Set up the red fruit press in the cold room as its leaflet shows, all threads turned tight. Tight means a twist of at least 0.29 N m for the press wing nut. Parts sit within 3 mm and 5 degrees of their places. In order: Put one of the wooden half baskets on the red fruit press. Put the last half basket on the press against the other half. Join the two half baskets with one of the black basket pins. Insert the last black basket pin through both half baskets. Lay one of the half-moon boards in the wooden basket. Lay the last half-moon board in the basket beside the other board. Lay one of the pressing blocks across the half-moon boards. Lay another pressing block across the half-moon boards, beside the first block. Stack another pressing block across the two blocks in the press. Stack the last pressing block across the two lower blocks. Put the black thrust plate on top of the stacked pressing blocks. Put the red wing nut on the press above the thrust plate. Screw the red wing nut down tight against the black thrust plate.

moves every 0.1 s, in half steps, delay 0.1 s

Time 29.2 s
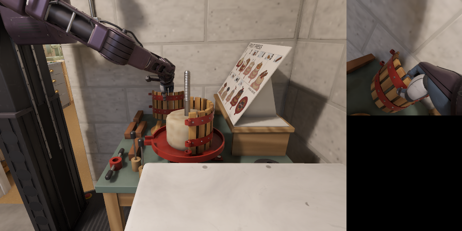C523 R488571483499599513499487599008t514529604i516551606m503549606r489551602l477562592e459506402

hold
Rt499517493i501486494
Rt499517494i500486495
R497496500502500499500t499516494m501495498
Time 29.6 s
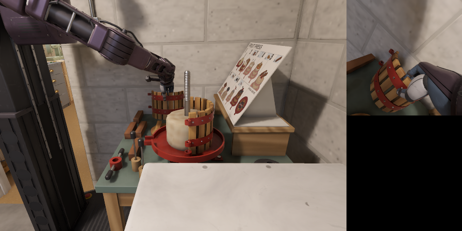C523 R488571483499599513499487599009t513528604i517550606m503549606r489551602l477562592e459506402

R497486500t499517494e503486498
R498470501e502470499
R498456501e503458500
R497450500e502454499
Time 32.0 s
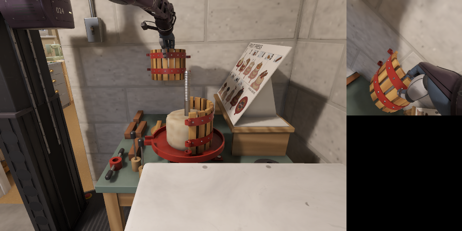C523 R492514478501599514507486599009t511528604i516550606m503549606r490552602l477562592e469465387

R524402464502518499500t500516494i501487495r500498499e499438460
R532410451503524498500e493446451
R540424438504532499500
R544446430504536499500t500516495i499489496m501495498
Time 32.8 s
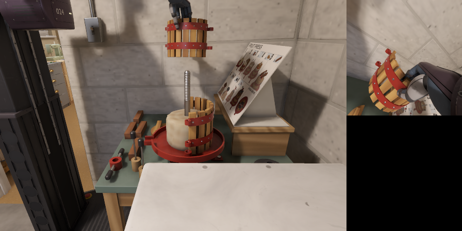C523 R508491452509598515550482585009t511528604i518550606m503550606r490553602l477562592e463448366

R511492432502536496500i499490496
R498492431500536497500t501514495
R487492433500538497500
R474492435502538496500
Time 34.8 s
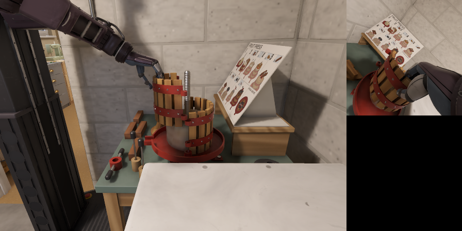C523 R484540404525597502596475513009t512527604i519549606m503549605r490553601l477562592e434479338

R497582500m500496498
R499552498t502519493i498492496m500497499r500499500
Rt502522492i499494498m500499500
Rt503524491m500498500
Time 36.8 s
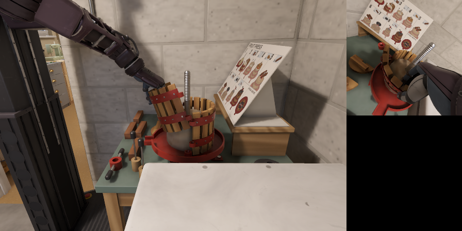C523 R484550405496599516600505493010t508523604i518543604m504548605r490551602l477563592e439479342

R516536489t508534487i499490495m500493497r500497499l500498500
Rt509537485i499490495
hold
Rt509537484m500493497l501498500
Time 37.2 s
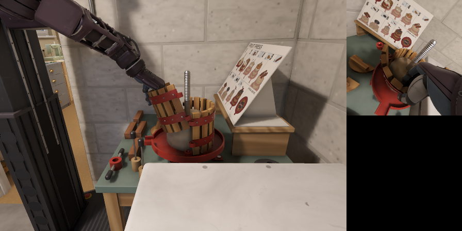C523 R484551405496599516599505491010t507522603i516541603m504547604r490550601l476561592e440480343

R512504496501500502500
hold
hold
Rl500498500
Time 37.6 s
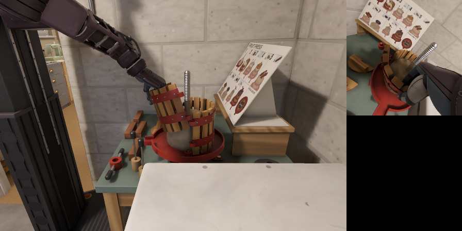C523 R485550406497599513600504493008t509523604i516541602m503546604r490549601l477559592e440480343

R506508491
R507506493
R505506494
R504504495
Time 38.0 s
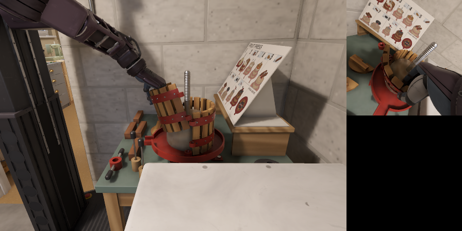C523 R485550406497599514600504493008t509523603i516541602m503547604r490549601l477558592e440480343

Ri501490495m501493497r500498500l500498500
R505504497
hold
Rr500497499
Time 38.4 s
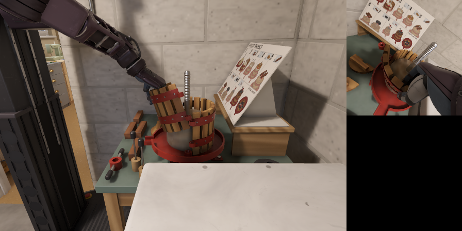C523 R485550406497599514600504493008t509523603i515542603m504547604r489549601l477556592e440480343

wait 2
R499496496
R492488496
R488482496t508535485i501488494m500492496r501496499l501498500
R483478497t507533486
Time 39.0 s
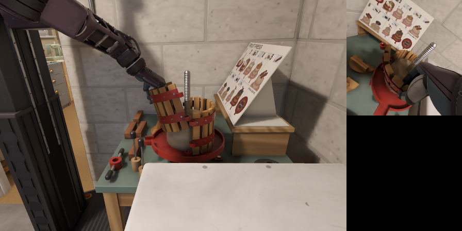C523 R484549406497599515600505492007t510526603i515544603m504547604r489549602l477556592e438479341

R483474504t504527489i501486494
R486474505t499522491i500486494m500494497l500498500
R486476505t498518493i500488495
R485478503t497515494i500489496m500496498r500499500
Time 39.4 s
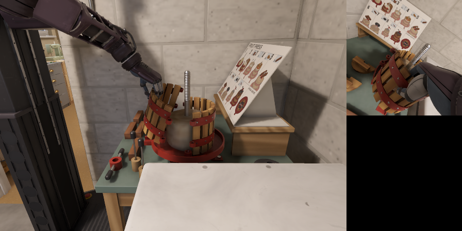C523 R481544405496599517599506491005t514529604i518547605m504547604r490548601l478554592e437477340

R485478503t496514495i499490496
R487480502t495512495i499491496m500497498
Rt495511496r500499500l501499500
R497494502t495511496m500497499
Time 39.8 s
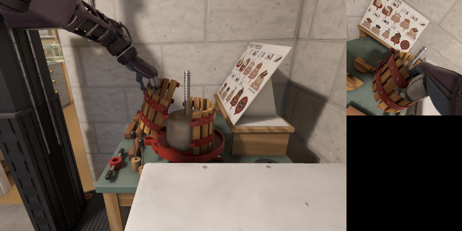C523 R478541405496598517599506491006t513529604i517547605m504547604r490548602l477554592e436476338

Rt495514495i499486494m500496499
Rt496516494i499485493m500495498r500498499
Rr500497499
Rt497516494i501489495
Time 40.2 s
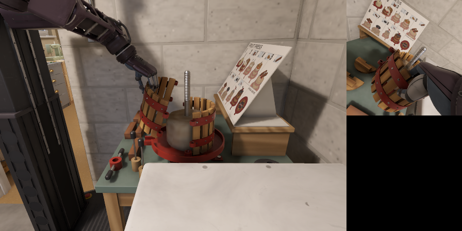C523 R478541406495598517599506491006t511528604i514546604m504547605r490547602l478554592e436476338

Ri503490496m500496498
hold
Rt497515495i502488495
hold
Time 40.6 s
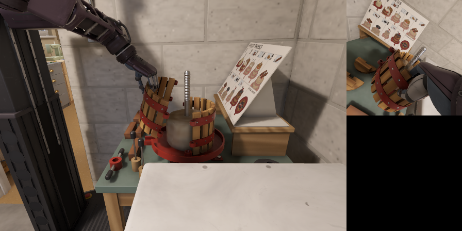C523 R478541406495598517599506491006t510528604i517546605m504547605r490547602l479554592e436476338

R497498502
R498498504t497515495i499491496m500497499
Rt497514495m500498499r500498499
Rt498513495i498492496m500499499l499500500
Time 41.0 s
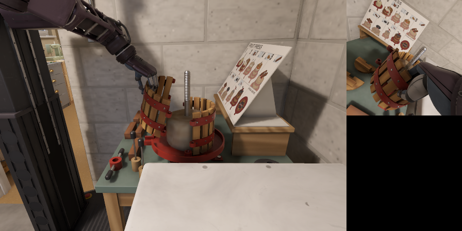C523 R478541406495598517599506491007t509526604i519545604m503546604r490547602l479554592e436476339

Rt498512496i498493497
Ri499491496
R498500501497500495500t499515495i499487494m500497499
R498504501492498489500t499517494i500486493l500499499e503504505
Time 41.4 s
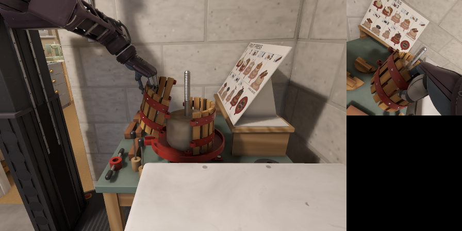C523 R478541406496599516599506491007t509527604i517546604m503547604r490547602l478554592e436477339

R498512501487494482500
R502518499481492477500
R503524498479494473500i496490495l499501500
R504528499480494472500
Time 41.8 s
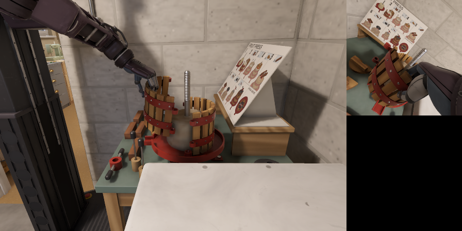C523 R479545405509599506600491495007t509524604i522542603m503545604r490548602l479555591e437481341

R507528500485494479500t501519494m500500499
R512526499491496487500
R514524500
R516522501t502518494i498489494
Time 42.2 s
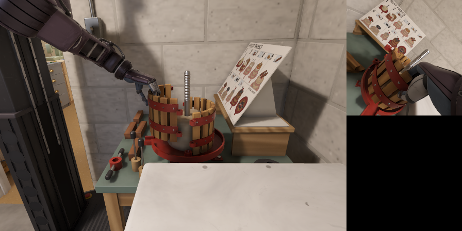C523 R482552404522597497598478500007t508525604i519544604m503546604r490548602l478556592e437486344

R513516501499500498500t502519494i498488494m500498500
Rt503520494r501497499
Rt503521493i496487493
R498496504t502521493i494489494
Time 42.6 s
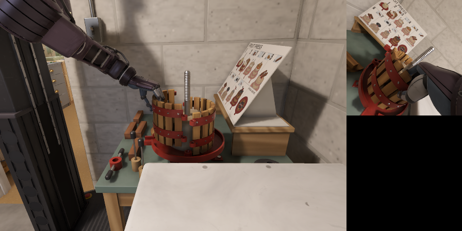C523 R484554404522597497597478500007t509525605i522543603m503545604r490547602l478556592e437487345

Rt501520494i494491496m501500500r500499499
Rt501518494i497490495r500498499l501500500
Rt502516495i500491496
R498498501t502515496r500498499
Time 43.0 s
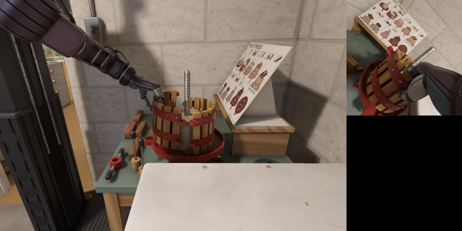C523 R484554404522597497597478500007t509526604i517545604m504546605r490548602l478557592e437487345

Rt502514496l499501500
R500500503497502495500i500491496
R501506504492504489500e509512516
R502512506491504487500i500492496r500498499
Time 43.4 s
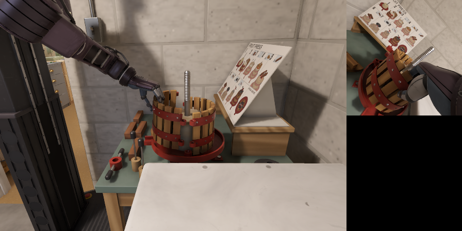C523 R484555404526596494597474500007t509526604i517545604m504546605r490548602l478558592e438489347

R501518504491502491500t502514496
R498522504494500495500
R498522501498500497500
R498516501t503515495i500490496l501500500
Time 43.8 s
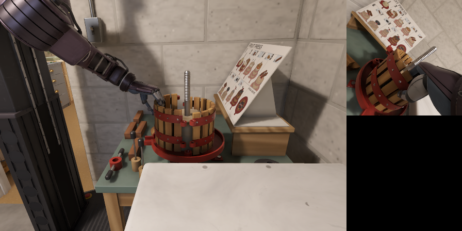C523 R485560404530595490595470500007t509526604i516545604m504546605r490548602l478558592e438493350

Rt503516495
hold
Ri501489495
hold
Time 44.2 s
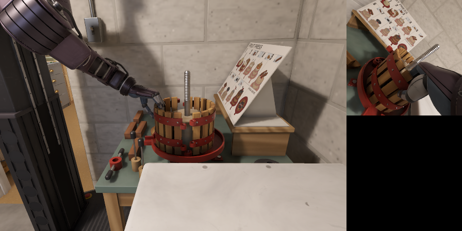C523 R485561404530595490595470500007t509526604i516545604m504547605r490548602l478558592e438493350

hold
R500500503t501508498i499495498r500499500
Rt499500500i499500500m499500500r500499500
Rt499498500i498502500m500502500r500502500l500502500
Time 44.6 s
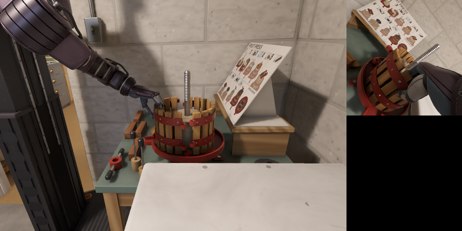C523 R485561404530595490595470500008t509525605i517545604m504547605r490549602l478558592e438493350

Rt500496500i500504500m500505500r500504500l500505500
Rt501492499i499512500m501512500r500507500l499509501
R498500501t502492500i500512501m500511501r500510500l499506500
Rt503497500i501509501l499501500
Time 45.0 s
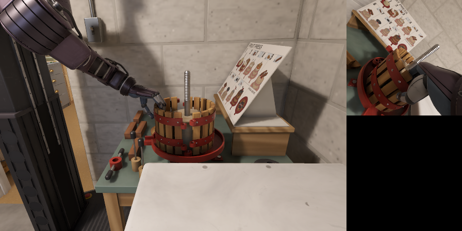C523 R485561404530595490595470500027t510517604i516557605m504558605r490557602l477566592e438493350

Rm499503500l499497500
Ri501502500l500496500
hold
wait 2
R500480503
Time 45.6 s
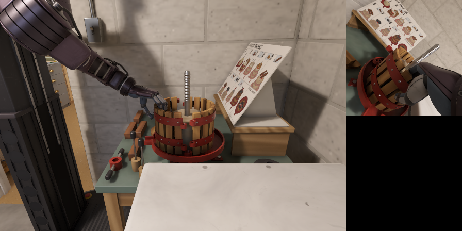C523 R485561404530595490595470500028t512519605i518560605m503559605r490560602l477562592e438493350

R500462503
R500452500
R500446500e505470482
R501434502508492501500e498456470
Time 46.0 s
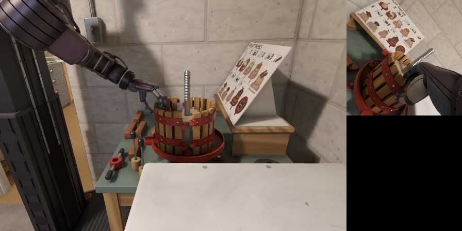C523 R485553404530595490595470500028t512519605i518560605m503559605r490560602l477562592e438489347

R501420502517482500500e484440453
R508402501527474500500
R518394505531468503500
R540402518532468507500
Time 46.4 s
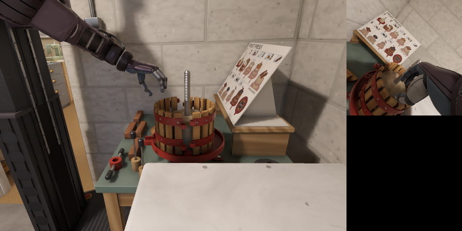C523 R486535405530595508595470509028t512519605i518560605m503559605r490560602l477562592e433474336

R565422533527472510500e517434493
R590450537518484512500
R605472531509492513500
R610486514499500513500
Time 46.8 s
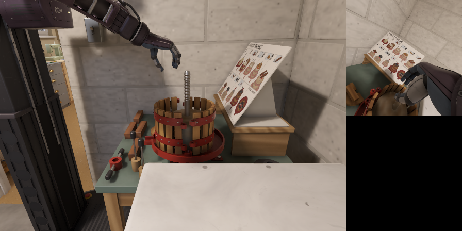C523 R501521411519594528595475520028t512519605i518560605m503559605r490560602l477562592e441463339

R606494491492504510500e564454553
R600506469486506512500e558450555
R594522456481508515500
R570556463474508526500e560480578
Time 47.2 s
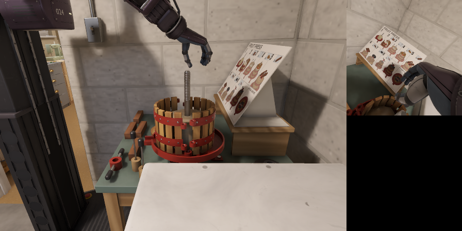C523 R526522406509598520597487519028t512519605i518560605m503559605r490560602l477562592e454454351

R546590478469506536500e560522592
R526610492468504542500
R510608500474502540500
R500570503484502526500
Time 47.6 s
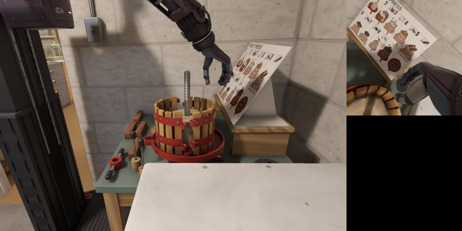C523 R533540402485599502598514516028t512519605i518560605m503559605r490560602l477562592e465463372

R492528503
hold
hold
hold
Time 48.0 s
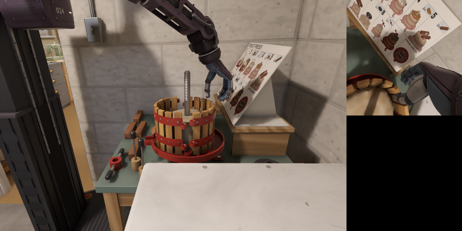C523 R532546402478598498596522514028t512519605i518560605m503559605r490560602l477562592e466466374

hold
hold
hold
hold
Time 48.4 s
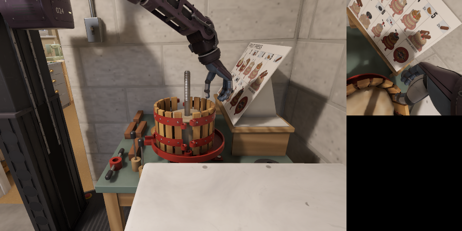C523 R532546402478597497596522514028t512519605i518560605m503559605r490560602l477562592e466466375

hold
R498498501
R497496500
hold
R497498502
hold
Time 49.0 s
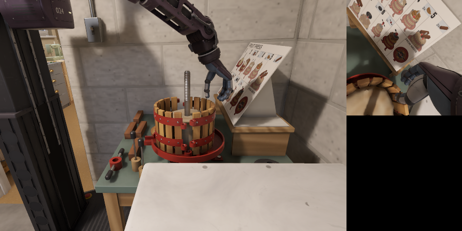C523 R532546402478597497596522514028t512519605i518560605m503559605r490560602l477562592e466466374

hold
R497514502
R495530503500500503500
R495540503
R498542504
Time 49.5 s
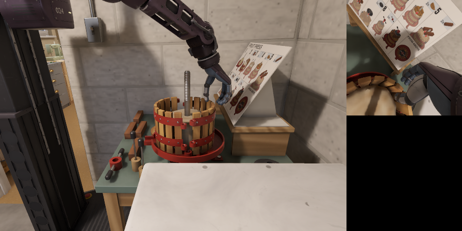C523 R531553402476597497596524514028t512519605i518560605m503559605r490560602l477562592e465470377

R498538501
R498530501
R498518501
hold
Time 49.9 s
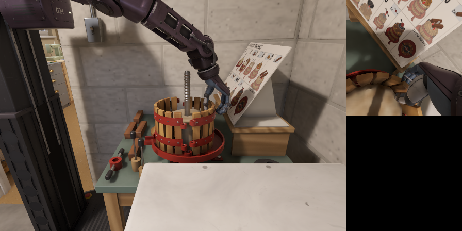C523 R531558402476597497596524514028t512519605i518560605m503559605r490560602l477562592e465476380

hold
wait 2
Rt500505500i500496500m500495500r500496500l500496500
hold
Rt500505500i500496500r500496500l500496500
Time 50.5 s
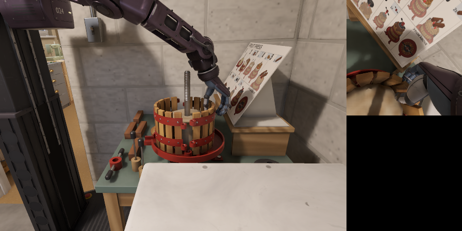C523 R531558402477597497596524514022t512522605i518557605m503556605r490557602l477559592e465476380

Rt500505500i500496500m500495500r500496500l500495500
Rt500504500i500496500m500495500r500496500l500494500
Rt500504500i500496500r500496500l500494500
Rt500505500i500495500m500496500r500496500l500495500
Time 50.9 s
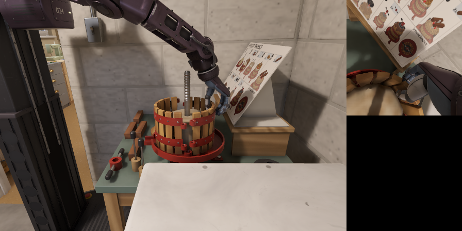C523 R532558402477597497596524514013t512527605i518553605m503551605r490553602l477553592e465476380

Rt500501500i500499500m500499500r500494500l500496500
Rt501509497i500496498m500498499
Rt502520491i500490496m500495497
Rt503526488i499486495m501493497
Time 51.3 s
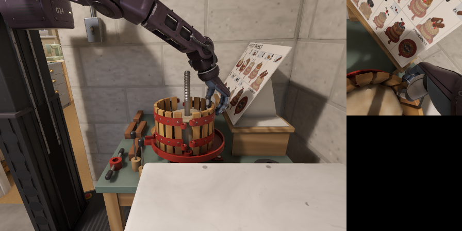C523 R531558402477597497596524514008t513530604i518552605m503550605r490547602l477549592e465476380

R496498501499504498500i499486494m501492496
R494498499499510498500t503525487i499485494
R495498496500512500500t503524488m500491496
R495498496500512500500
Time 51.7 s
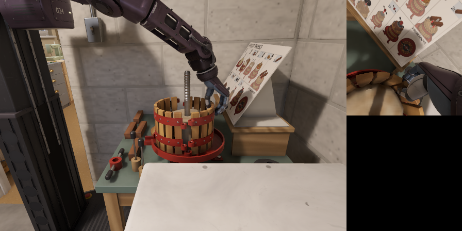C523 R531558401477597499597523508007t513531603i518551605m503551605r490547602l477549592e465475379

R496498498t502523489i499486495
Re503494505
Rt502521490i499487495m501492496
hold
